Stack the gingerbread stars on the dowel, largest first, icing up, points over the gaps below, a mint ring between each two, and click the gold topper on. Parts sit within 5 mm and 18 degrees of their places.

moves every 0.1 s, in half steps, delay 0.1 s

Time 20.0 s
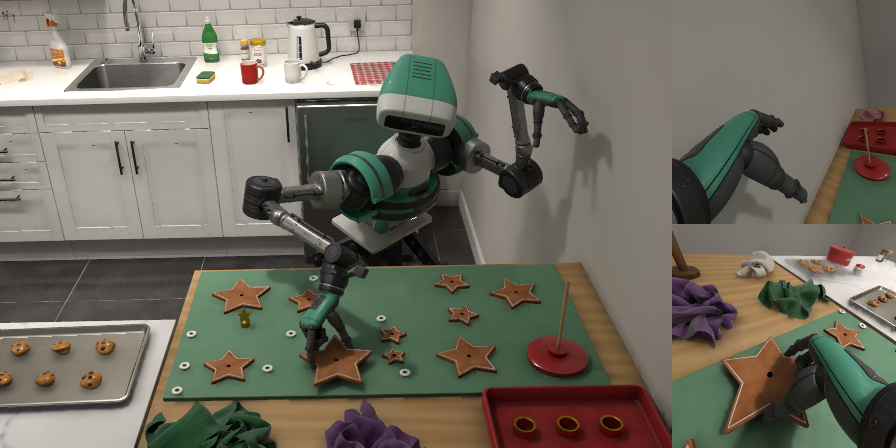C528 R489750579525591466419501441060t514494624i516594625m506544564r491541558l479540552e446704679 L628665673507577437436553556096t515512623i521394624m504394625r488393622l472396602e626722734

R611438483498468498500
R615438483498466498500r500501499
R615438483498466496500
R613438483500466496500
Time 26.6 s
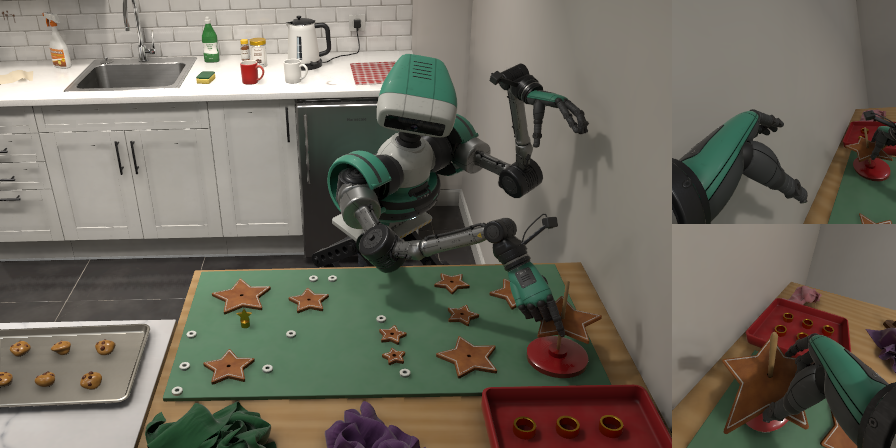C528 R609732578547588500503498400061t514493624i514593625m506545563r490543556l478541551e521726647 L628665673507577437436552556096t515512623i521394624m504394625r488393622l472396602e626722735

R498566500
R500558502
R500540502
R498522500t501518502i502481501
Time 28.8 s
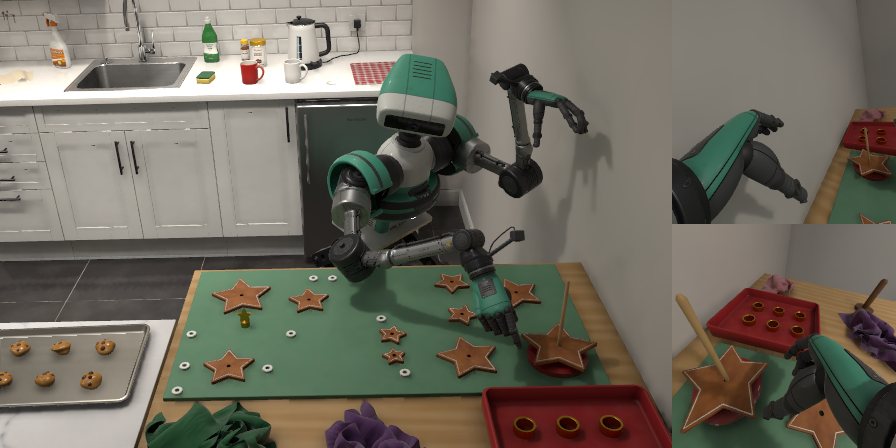C528 R585736576546588492487498401052t515498625i515587623m506543574r490540566l479539560e502731646 L628665673507577437436552556096t515512623i521394624m504394625r488393622l472396602e626722735

R368484491502524502500t500509490i501490487
R368486491502524502500t501511483i501491492
R366486491502524502500t501510486i501497498
R368484493502526500500t500507494i500499499
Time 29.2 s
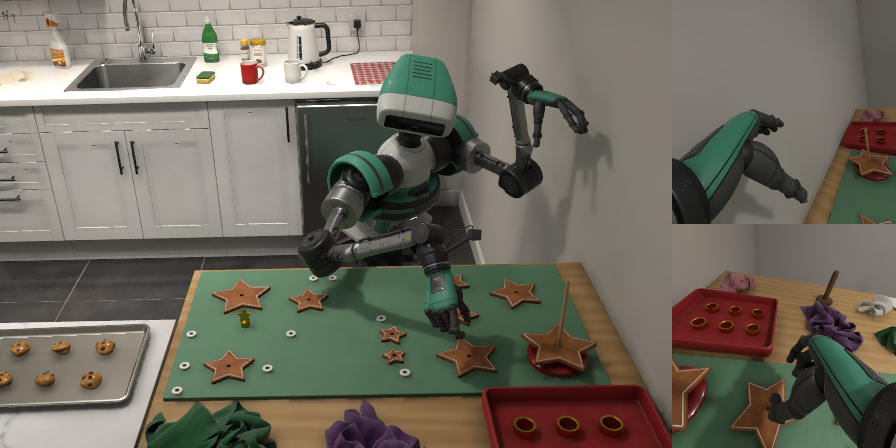C528 R557733574544589485469499405031t516513611i516574608m506543574r490540566l479539560e483729649 L628665673507577437436552556096t515512623i521394624m504394625r488393622l472396602e626722735

R368484493502526500500t499501502i501496499m500500499l500500499
R368484491502524502500t500500499i500498500m500501500l500500499
R368484491500524502500t500502497m500501500l500501500
R368486491500524502500t500501497m500500501l500500501
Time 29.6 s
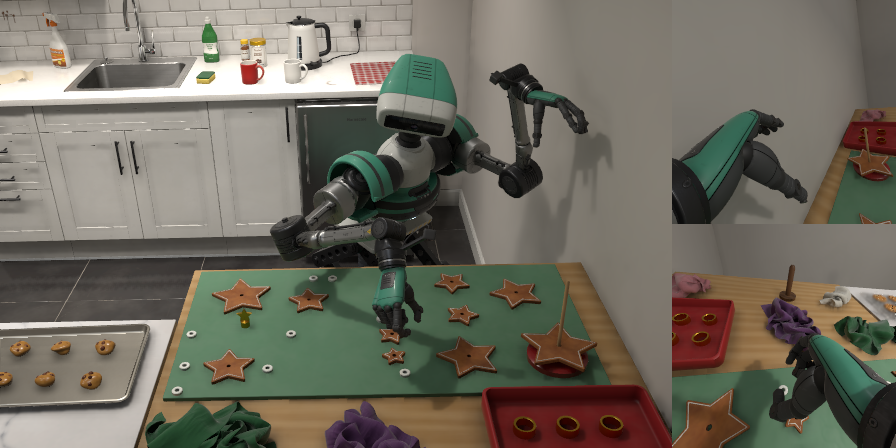C528 R529730571540589478452500412026t516517608i517572607m506544574r490540566l479539559e465722657 L628665673507577437436552556096t515512623i521394624m504394625r488393622l472396602e626722735

R368488493502524502500t501503499i500501500
R368492493502526502500t500502499i500498499m500499499l500499500e455458547
R370500491500526502500t501506499i501494498m500500497r500500498l500500497e461462549
R370506491500526500500t500499500i500499500m500500499r500500501l501500500e467466546
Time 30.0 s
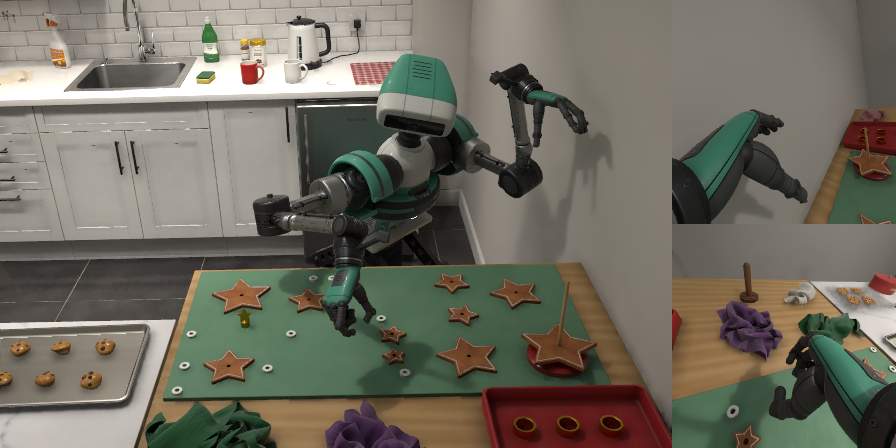C528 R501728569535589472437500422022t516520606i517571607m506543574r490540566l479539560e453711668 L628665673507577437436553556096t515512623i521394624m504394625r488393622l472396602e626722735

R370514491502524502500t500500501i499503501m500500501r500500501l500500501e474474539
R370516491502524502500i499504501
R370526493502526502500
R372530493500526500500
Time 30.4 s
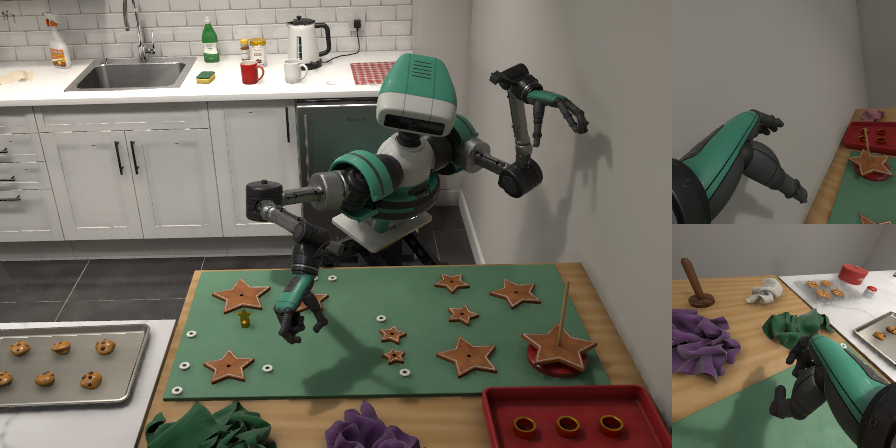C528 R473732567529590467424500435022t516521607i517573607m506543574r490540566l478539560e447705677 L628665673507577437436553556096t515512623i521394624m504394625r488393622l472396602e626722735

R374534492500526502500
R374536492500526502500
R374536492500526502500
R374536490500524502500
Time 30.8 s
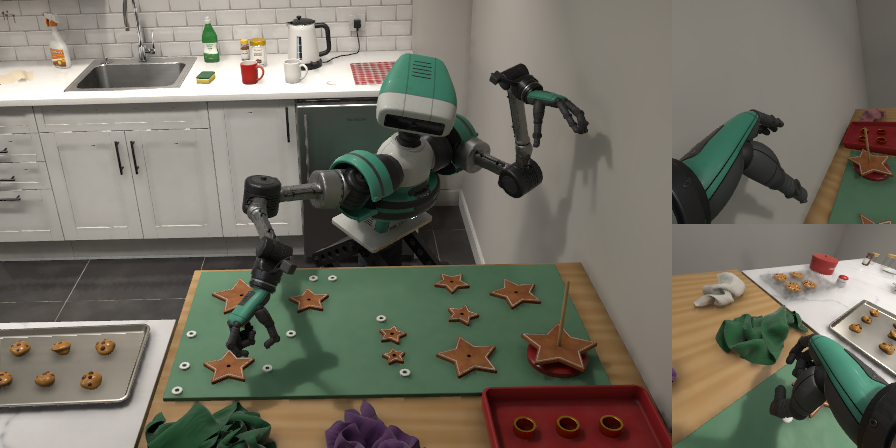C528 R446739564522590462413500450022t516521607i517573607m506543574r490540566l478539560e445703680 L628665673507577437436553556096t515512623i521394624m504394625r488393622l472396602e626722735

R376540490502524502500
R378542492502526502500
R384542491500524502500
R394538492500522502500
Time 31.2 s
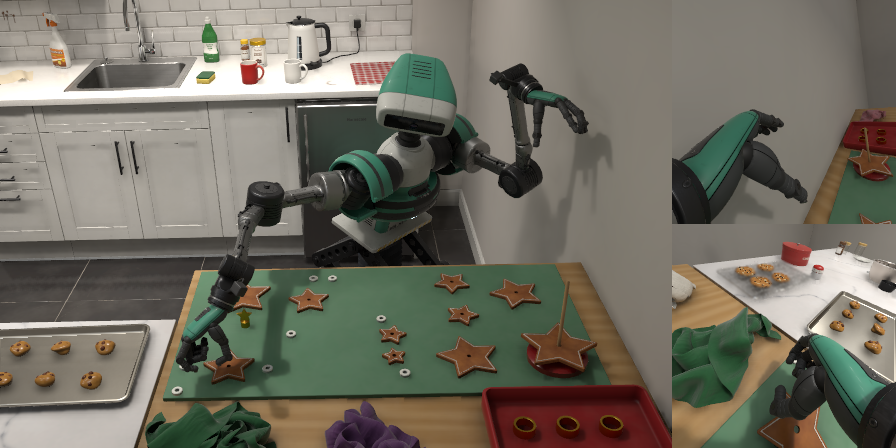C528 R420748562515590460406501467022t516521607i517573607m506543574r490540566l478539560e447706676 L628665673507577437436553556096t515512623i521394624m504394625r488393622l472396602e626722735

R421530495500518502500
R451520496500512502500
R478510499
hold
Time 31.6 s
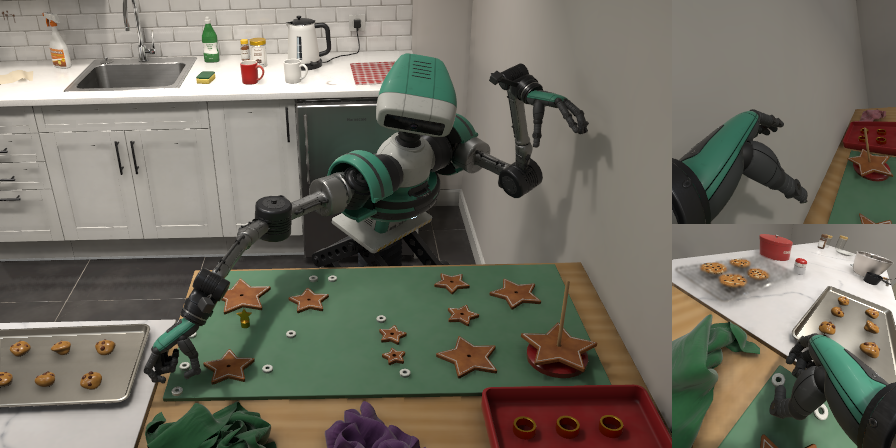C528 R404753561510591459403500477022t516521607i517573607m506543574r490540566l478539560e453713668 L628665673507577437436553556096t515512623i521394624m504394625r488393622l472396602e626722735

hold
hold
hold
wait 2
R502508496
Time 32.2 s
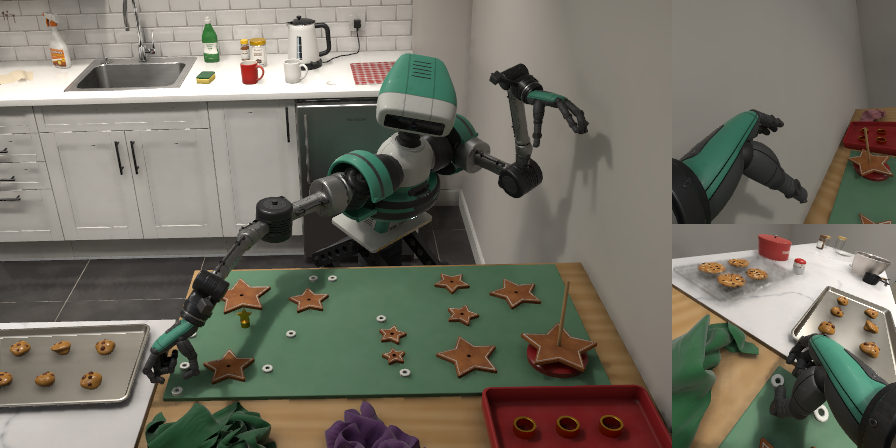C528 R404754561510591459403500477022t516521607i517573607m506543574r490540566l478539560e453714667 L628665673507577437436553556096t515512623i521394624m504394625r488393622l472396602e626722735

R501518494
R501528494
R499532494
R500528496
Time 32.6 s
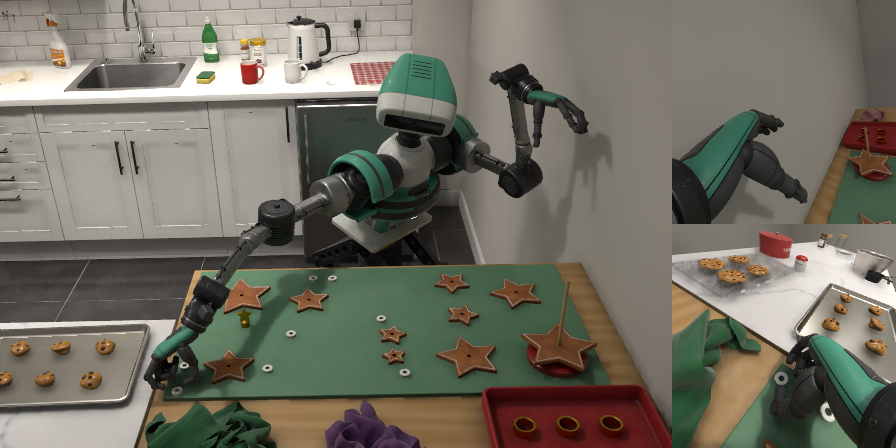C528 R404758560510591459403500477022t516521607i517573607m506543574r490540566l478539560e454715666 L628665673507577437436552556096t515512623i521394624m504394625r488393622l472396602e626722735

R502518500
R500508502
Rt499499500
hold
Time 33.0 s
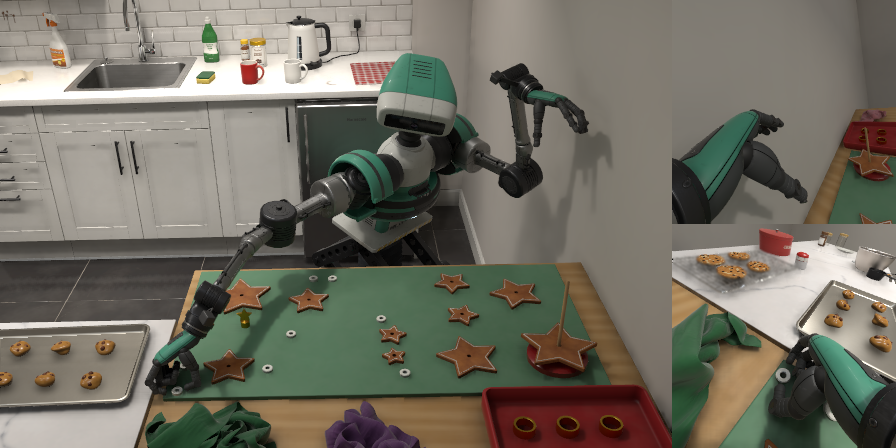C528 R404761560510590459403500477021t518522606i517573607m506543574r490540566l478539560e455716665 L628665673507577436436553556096t515512623i521394624m504394625r488393622l472396602e626722735

hold
Rt498499501i500501501
Rt497499501
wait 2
R500504498t499505501i501495501
R500502498t499510501i501490501
Rt499502500i500499500l501500499
Rt499504498i500498498m500500497r500500497l501500497
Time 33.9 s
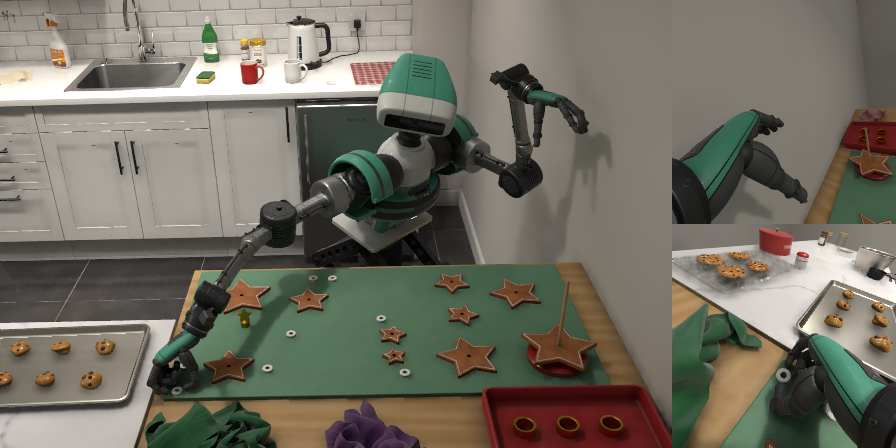C528 R405760560510591459403500477014t518526607i518566608m506543574r490540566l478539560e455716665 L628665673507577437436553556096t515512623i521394624m504394625r488393622l472396602e626722735

Rt500503498i500498498
Rt500504499m500500497r500500497l501500497
Rm500500497r500500497l501500497
Rt500503500i500498500m500500497r500500497
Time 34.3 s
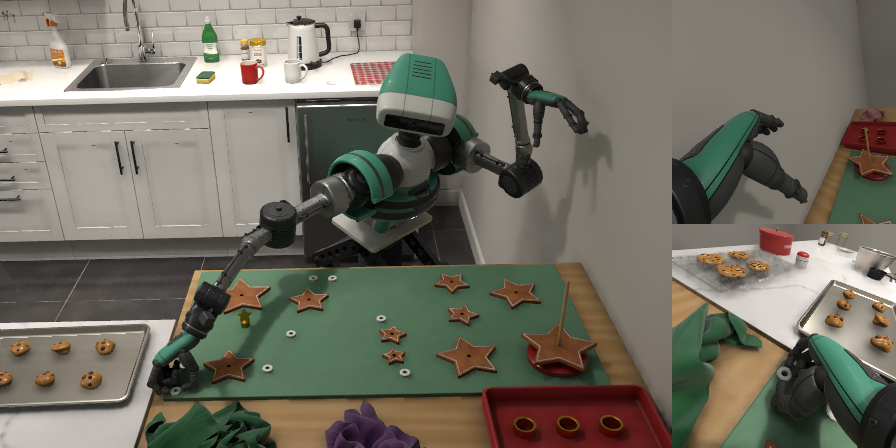C528 R404761559510591459403500477011t518528605i518565606m506543571r490540563l479539556e455716665 L628665673507577437436553556096t515512623i521394624m504394625r488393622l472396602e626722735

Rm500500497r500500497l500500498
Ri500498500m500500497r500501497l500501498
Rt500503500i501497500m500500497
R500498500l500501499
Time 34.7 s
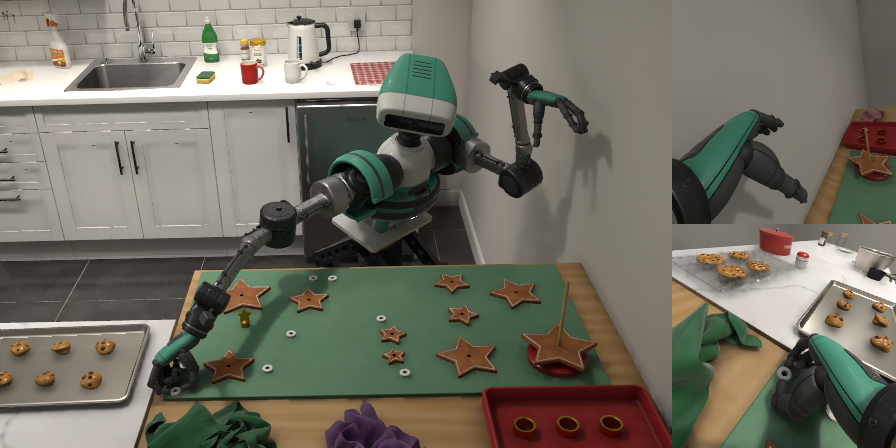C528 R404761560510591459403500477010t518530605i518564607m506544567r491540559l479540553e455716665 L628665673507577437436553556096t515512623i521394624m504394625r488393622l472396602e626722735

R502486500m500501498r499501499l500501499
R508474499500498500500i500497499
R530466501500494500500i500498499m500500501l500501500
R557464503500490500500m500500502r500500501l500500501
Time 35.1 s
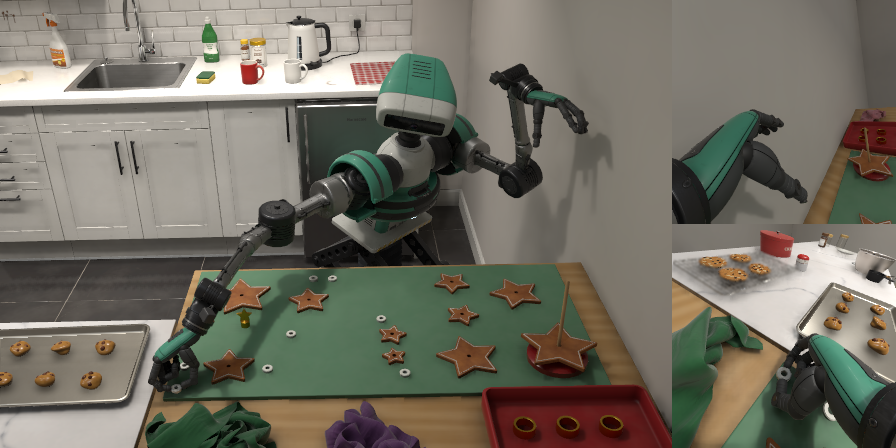C528 R406757559510591459403500476009t518530606i518563607m506544564r490541558l479541552e455715666 L628665673507577437436553556096t515512623i521394624m504394625r488393622l472396602e626722735

R586466508500484500500m500500502r500500502l500500502
R608468510500478498500m500500502
R620468510500476498500
R624466508500476498500t500503499i500497499
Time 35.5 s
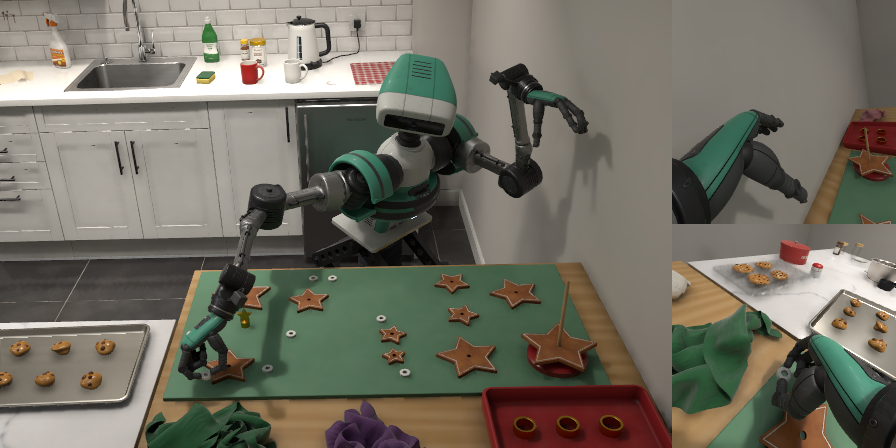C528 R425750561515591461407500464008t518531606i518563607m506544567r490541560l478541554e448707674 L628665673507577437436553556096t515512623i521394624m504394625r488393622l472396602e626722735

R626466508500476498500m500500499
R624466508500476498500r500500499l501500499
R624466508500476498500t500504499i500496499m500500498r500501498e498504502
R623466506500476500500l500500498
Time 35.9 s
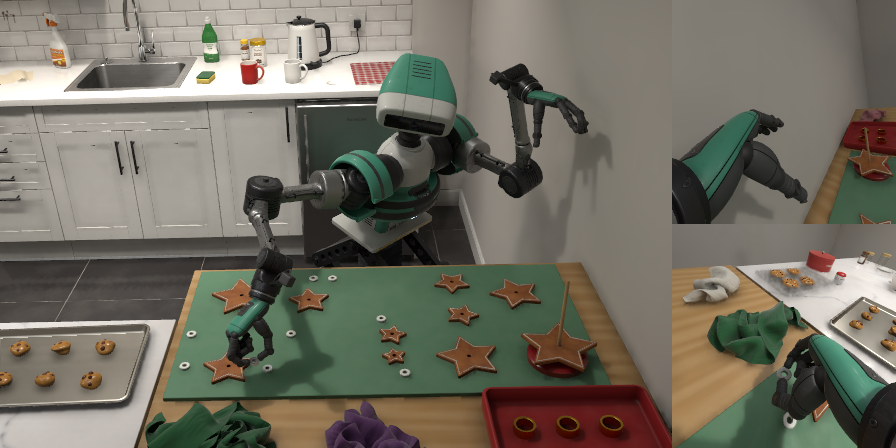C528 R451743563521591463414499449008t518531606i518563607m506544567r490541559l479541554e446703678 L628665673507577437436553556096t515512623i521394624m504394625r488393622l472396602e626722735

R625466506502476500500m500500498
R624466508502476498500i501496499r500500499
R624466508500476498500
R622466508500476498500
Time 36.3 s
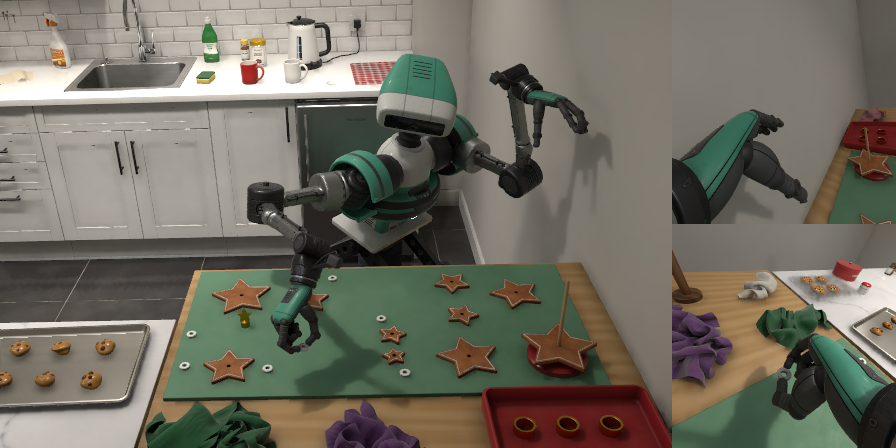C528 R477736565527591468424500435007t518531606i518562608m506544565r490542558l478541552e448706675 L628665673507577437436552556096t515512623i521394624m504394625r488393622l472396602e626722735

R622468508500478500500i500497499
R622468506500478500500
R623468506500476500500
R624468508500476498500
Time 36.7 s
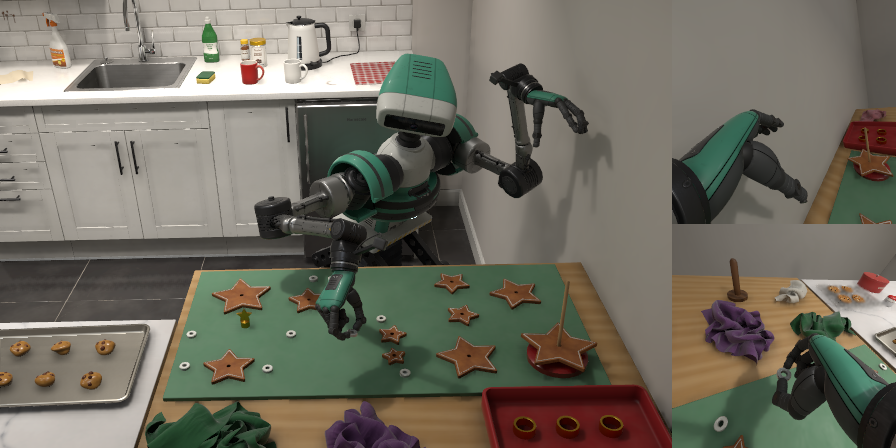C528 R503729567532591473436500424007t518531606i518562608m506544564r490542558l478541552e454712667 L628665673507577437436553556096t515512623i521394624m504394625r488393622l472396602e626722735

R622466508500478498500t501504498
R622466508500478500500e582538446
R624468508500476500500t501503499
R624466508500476500500t500502499i500498499m500500501r500500501l501500501
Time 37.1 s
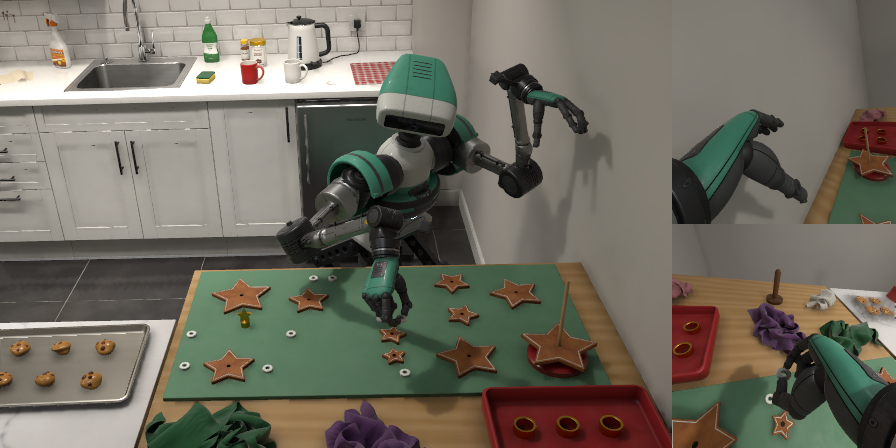C528 R529722570536591479449500414007t518532606i518562608m506544564r490542558l478541552e469722655 L628665673507577437436553556096t515512623i521394624m504394625r488393622l472396602e626722735

R624468508500478500500m500500502l501500502
R622466508500478500500m500500503r500500502
R622468508500476500500
R622466508498476498500
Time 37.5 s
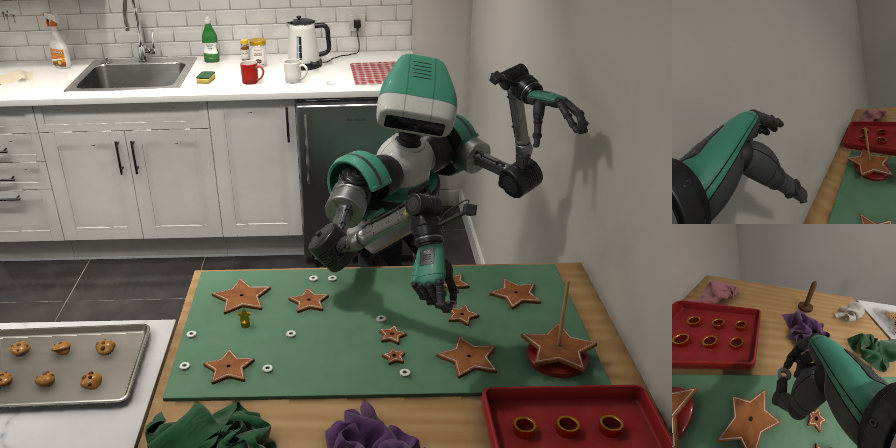C528 R555715572539591486465500406007t518531606i518563608m506544567r490542559l479541554e490723647 L628665673507577437436553556096t515512623i521394624m504394625r488393622l472396602e626722735

R624466508498478498500
R624466508498478498500r500499500e593462499
R624468508500478500500t500503499i501497499e592452510
R620472508500478500500i501496498m500500499r500500499
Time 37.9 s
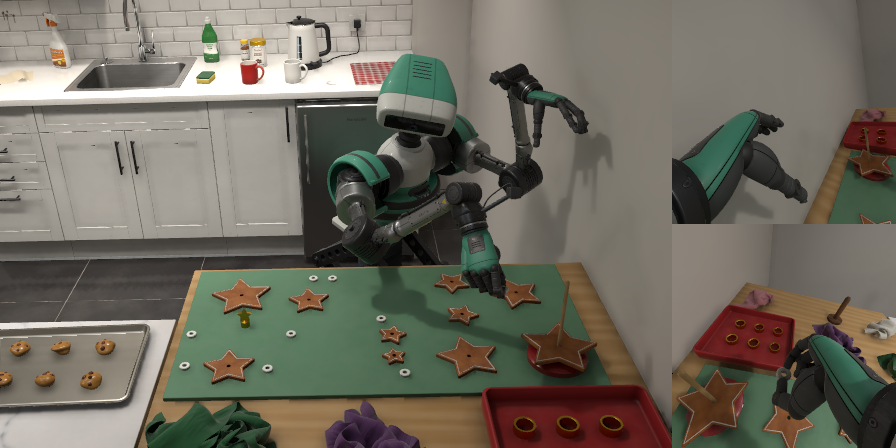C528 R582708574541591492481500402007t518531606i518563608m506544567r490542560l479541554e511717645 L628665673507577437436553556096t515512623i521394624m504394625r488393622l472396602e626722735

R614482509498480498500t500504498m500500498l500500499
R601494506498482498500r500501498
R573500504498486498500l500500499
R545502503500492498500m500500499
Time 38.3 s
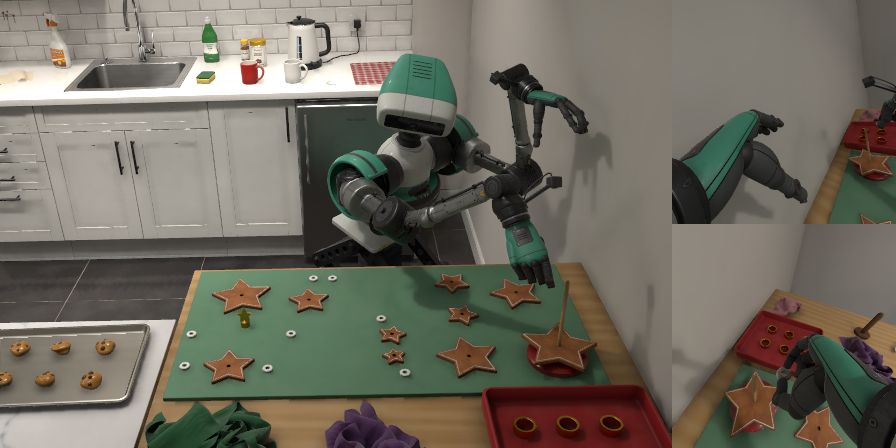C528 R605705576542591499496500400007t518531606i518562608m506544566r490542558l478541553e530707650 L628665673507577437436553556096t515512623i521394624m504394625r488393622l472396602e626722735

R518502500
Rt500503499i500497499
R498500498498500500500t500502499m500500501r500500501l500500501
Rm500500502r500499502
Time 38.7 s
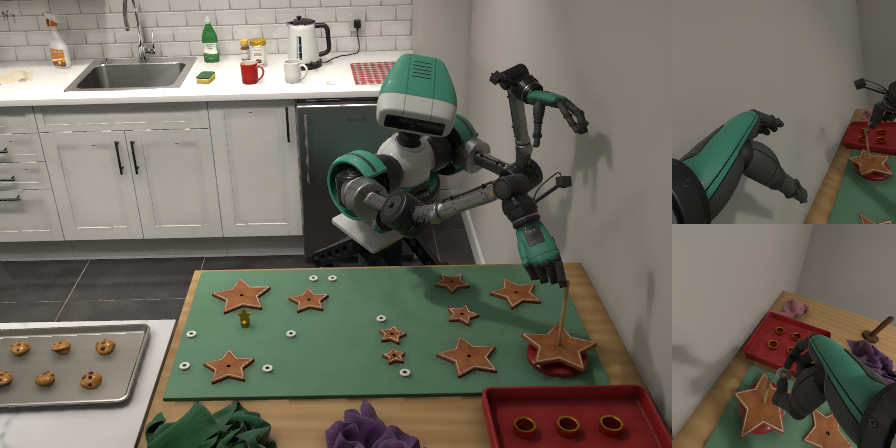C528 R609705576542591499498500400007t518532606i518562608m506544565r490542558l478541553e535705653 L628665673507577437436553556096t515512623i521394624m504394625r488393622l472396602e626722735

hold
Rm500500502l501499501
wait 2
R509500505
R519500510
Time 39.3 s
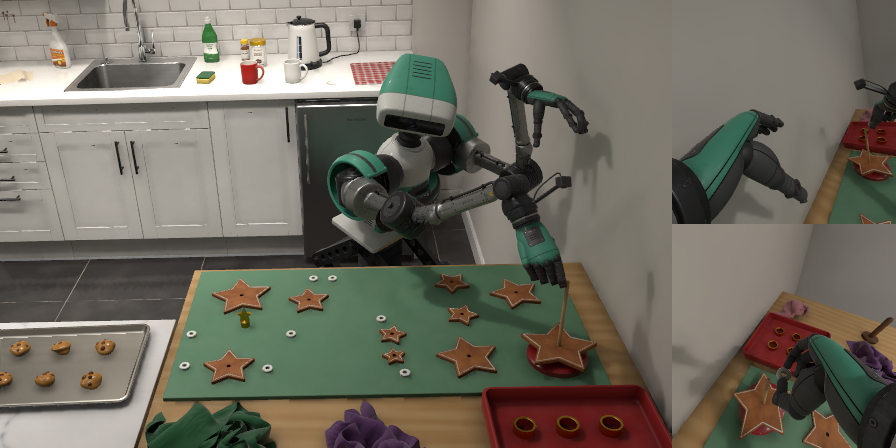C528 R609705576542591499498499400007t518532606i518562608m506544568r490541560l479540554e535705652 L628665673507577437436553556096t515512623i521394624m504394625r488393622l472396602e626722735

R525500511
R523502511
R515502506
R506502503
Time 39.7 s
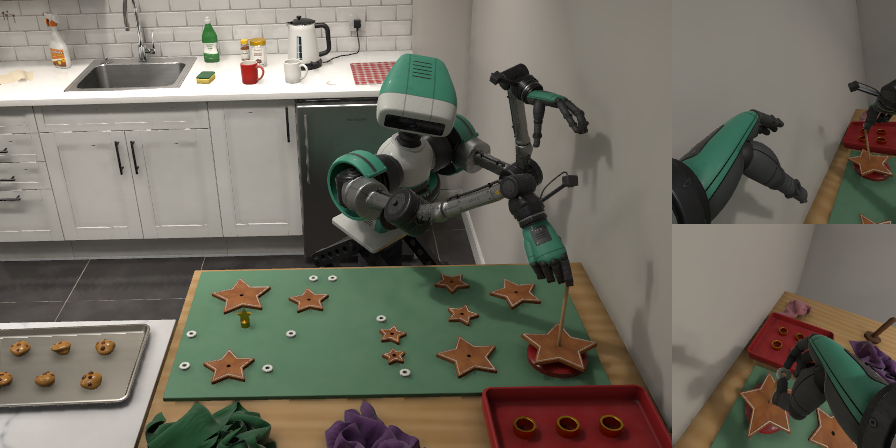C528 R613706578542591499498500400007t518532606i518562608m506544568r490541560l479540554e538704654 L628665673507577437436552556096t515512623i521394624m504394625r488393622l472396602e626722735

R500506500
R498512500
R498516500
R500516502
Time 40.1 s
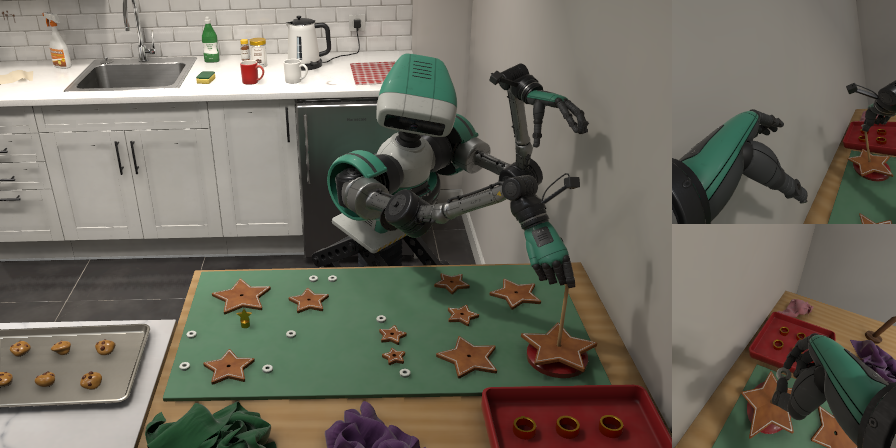C528 R614707578542591499498499400007t518532606i518562608m506544568r490541560l479540554e538705654 L628665673507577437436553556096t515512623i521394624m504394625r488393622l472396602e626722735

R500514500
R500514498
R500508498
hold
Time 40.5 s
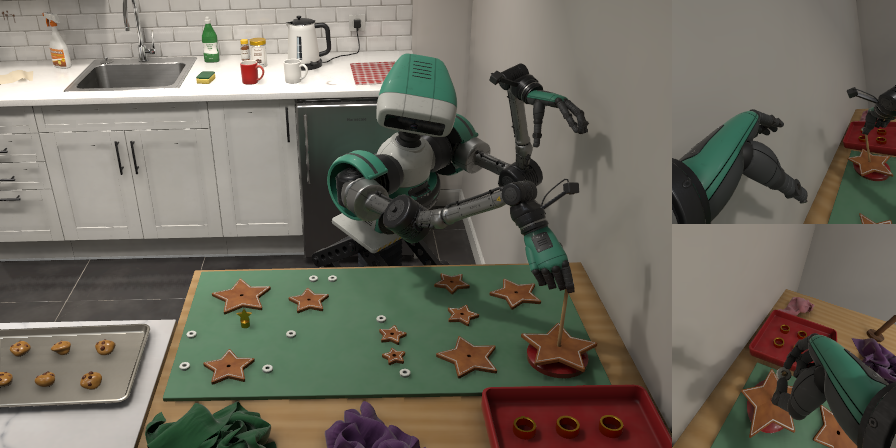C528 R614711578542591499498499400007t518531606i518562608m506544568r490541560l479540554e536708653 L628665673507577437436553556096t515512623i521394624m504394625r488393622l472396602e626722735

hold
hold
hold
R500510502
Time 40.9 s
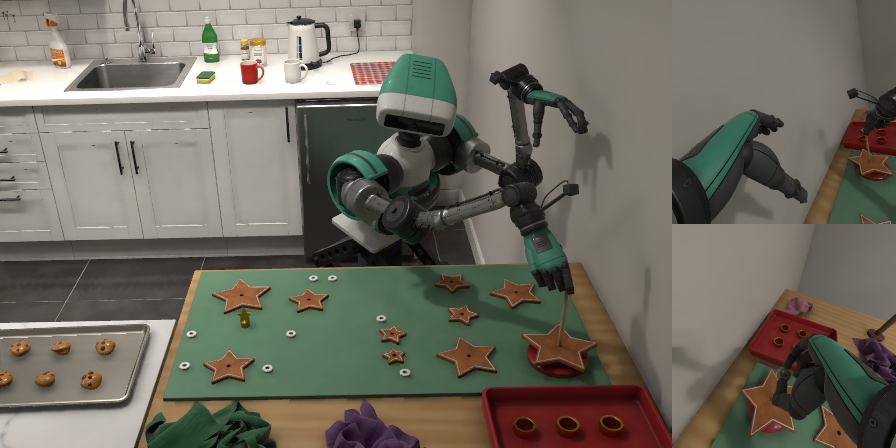C528 R614711578542591499498499400008t518531607i518563608m506544568r490541560l479540554e536709652 L628665673507577437436553556096t515512623i521394624m504394625r488393622l472396602e626722735

R498524502
R498544502
R500558502
R500568502
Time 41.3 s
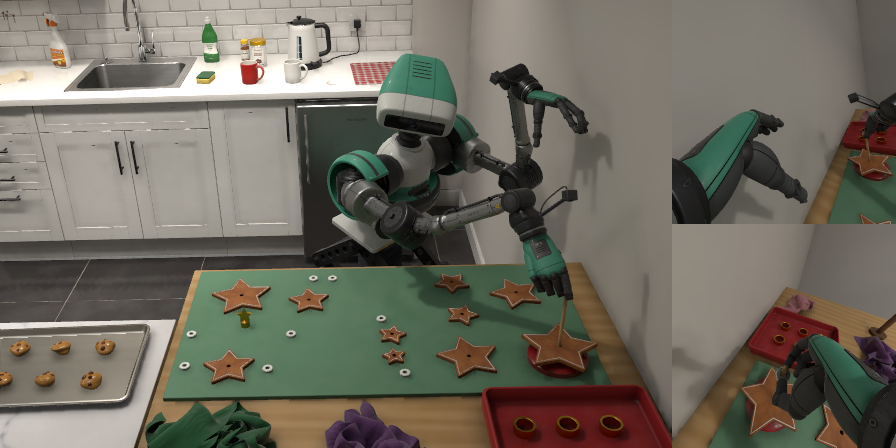C528 R614716578542591499498499400008t518531607i518564608m506544568r490541560l479540554e534713651 L628665673507577437436552556096t515512623i521394624m504394625r488393622l472396602e626722735

R500570500
R500570500
R498570500e477538495
R498572502e477536495
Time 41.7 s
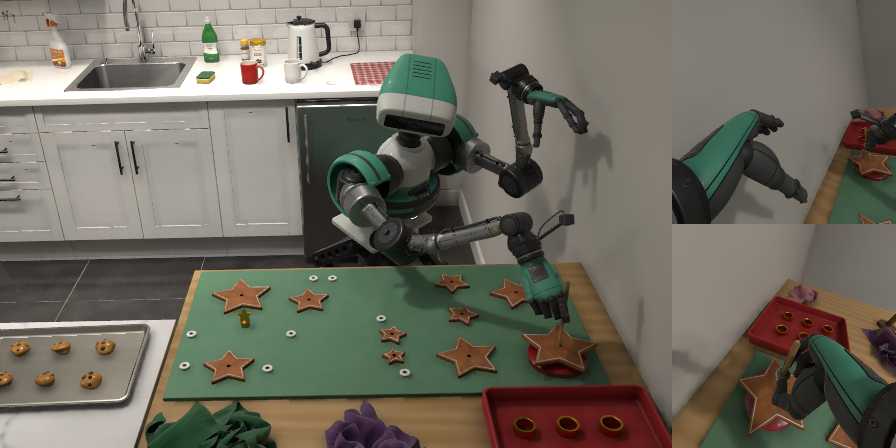C528 R614731578542591499498499400008t518531607i517564608m506544568r490541560l479540554e530723649 L628665673507577437436552556096t515512623i521394624m504394625r488393622l472396602e626722735

R498570502
R500564502
R500552500
R500536500
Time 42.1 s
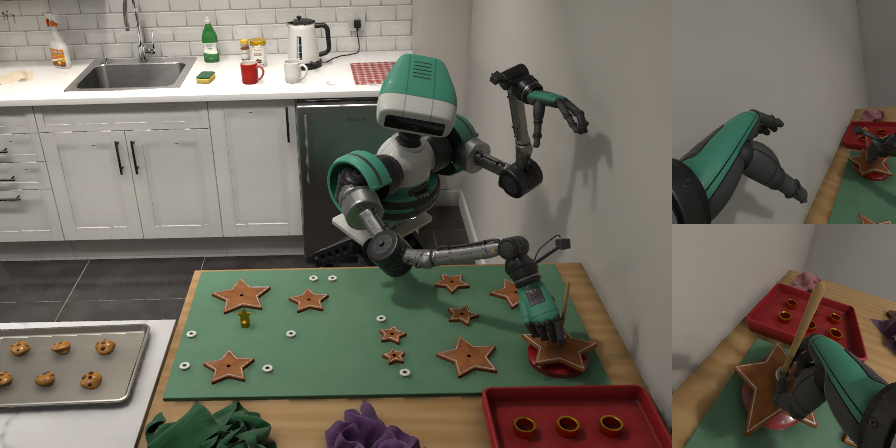C528 R614746578542591499498500400008t518531607i517564609m506544568r490541560l479540554e526731649 L628665673507577437436552556096t515512623i521394624m504394625r488393622l472396602e626722735

R498522500
R498514500
hold
hold
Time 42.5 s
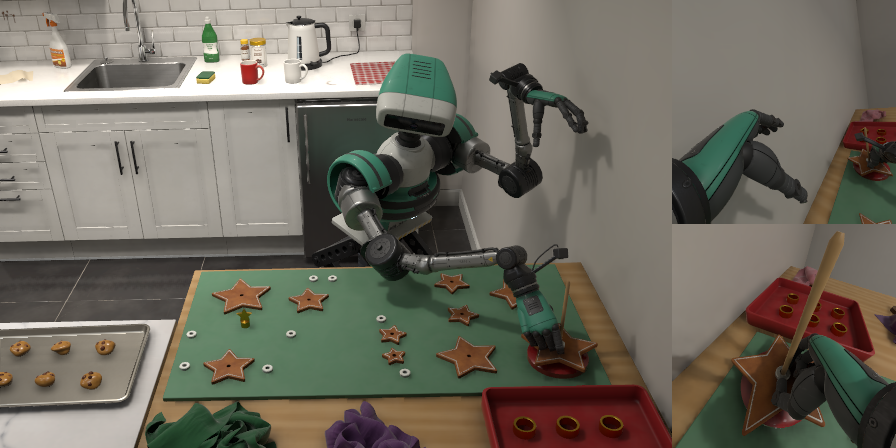C528 R614750579543590499498499400008t518531606i517565608m506544568r490541560l479540554e525733649 L628665673507577436436553556096t515512623i521394624m504394625r488393622l472396602e626722735

Rt500501500i500497499
R500506500t500501500i500500501
Rt500499500i500501500
Rt500498500i500502500
Rt500498500i500503500
R500502500t499497501i499504501
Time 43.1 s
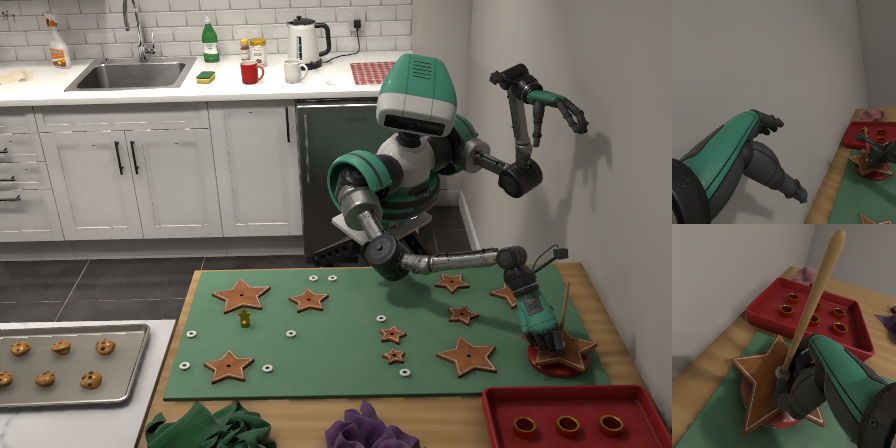C528 R614750579542591499498499400010t518530606i518565608m506544568r490541560l479540554e525733649 L628665673507577437436553556096t515512623i521394624m504394625r488393622l472396602e626722735

R498488500t498491502i498509501m500500502r500500502l500500502
R490472499t498490502i498509500m500500504r500499504l500499502
R462454500500498500500t499494500i500504500m500500505r500499504l500499503
R430446506500494500500
